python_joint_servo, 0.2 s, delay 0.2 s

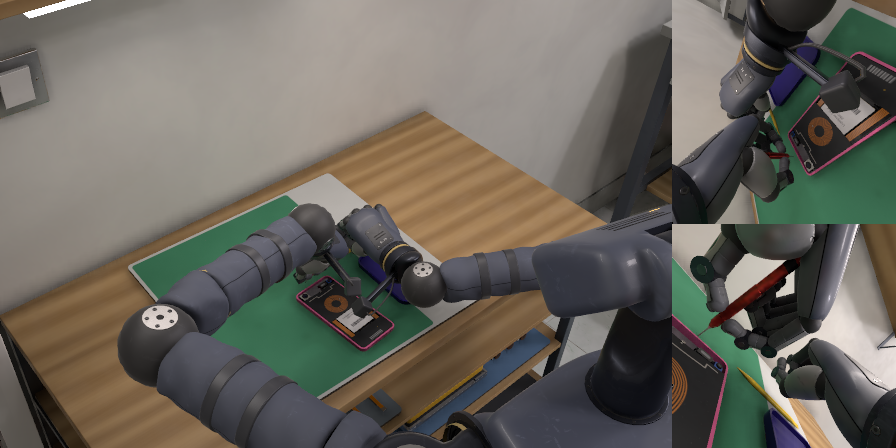R joints 68 18 -91 89 -21 -64 82, 688 13 835, 77 -5 -64, 62 31 72, 0, tips 35 65 102, 21 42 64, 5 40 64, -10 38 59, -22 38 55. L joints 94 37 -100 97 69 -52 -7, 612 120 834, 33 32 -89, -42 89 17, 0, tips 17 -36 107, 18 -57 108, 6 -44 68, -10 -41 62, -22 -40 56. Torso joints 561. Base. Camera -283 470 1796, 69 -31 -66, -39 -92 2
right.servo_j([1.181, 0.318, -1.592, 1.549, -0.362, -1.109, 1.430])
right.gripper.move(0.000)
right.move_thumb(0.035, 0.065, 0.102)
right.move_index(0.021, 0.042, 0.064)
right.move_middle(0.005, 0.040, 0.064)
right.move_ring(-0.010, 0.038, 0.059)
right.move_little(-0.022, 0.038, 0.055)
left.servo_j([1.635, 0.651, -1.752, 1.698, 1.208, -0.905, -0.114])
left.gripper.move(0.000)
left.move_thumb(0.017, -0.036, 0.107)
left.move_index(0.018, -0.057, 0.108)
left.move_middle(0.006, -0.044, 0.068)
left.move_ring(-0.010, -0.041, 0.062)
left.move_little(-0.022, -0.040, 0.056)
torso.move(0.561)
base.move(0.000, 0.000, 0.000)

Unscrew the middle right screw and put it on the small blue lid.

right.move_thumb(0.034, 0.065, 0.102)
right.move_index(0.021, 0.042, 0.065)
right.move_little(-0.022, 0.037, 0.055)
left.servo_j([1.634, 0.651, -1.753, 1.696, 1.211, -0.905, -0.117])
left.move_thumb(0.017, -0.039, 0.105)
left.move_index(0.018, -0.056, 0.108)
left.move_middle(0.006, -0.044, 0.071)
left.move_ring(-0.010, -0.041, 0.063)
left.move_little(-0.021, -0.040, 0.056)
